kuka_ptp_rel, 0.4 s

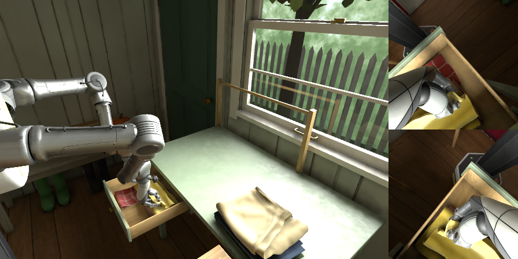R joints 83 29 -126 105 58 -41 -72, 564 -95 778, 67 3 -74, -74 -4 -67, 0, tips 18 48 132, 26 62 136, 6 60 135, -11 58 132. L joints 82 34 -127 107 56 -40 -74, 566 129 779, 67 -4 -75, 74 -4 67, 0, tips 18 -47 133, 25 -64 137, 6 -60 136, -11 -58 132. Torso joints 803. Base. Camera 264 -901 1598, 48 75 -46, 83 -55 -2

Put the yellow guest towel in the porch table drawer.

R: PTP_REL {A1 0.50, A2 -0.05, A3 -0.03, A4 0.00, A5 1.47, A6 0.29, A7 -0.92}
R: GRIP(14.2)
R: SET_thumb({thumb_x -0.8, thumb_y -5.6, thumb_z 0.0})
R: SET_index({index_x 0.1, index_y 4.8, index_z 0.2})
R: SET_middle({middle_x 0.3, middle_y 3.3, middle_z 0.1})
R: SET_ring({ring_x 0.0, ring_y 5.7, ring_z -0.1})
L: PTP_REL {A1 0.69, A2 -0.37, A3 -0.23, A4 -0.07, A5 1.85, A6 0.10, A7 -0.94}
L: GRIP(13.3)
L: SET_thumb({thumb_x -0.8, thumb_y 5.0, thumb_z -0.1})
L: SET_index({index_x 0.0, index_y -4.2, index_z -0.7})
L: SET_middle({middle_x 0.2, middle_y -4.1, middle_z -0.3})
L: SET_ring({ring_x 0.0, ring_y -5.2, ring_z -0.1})
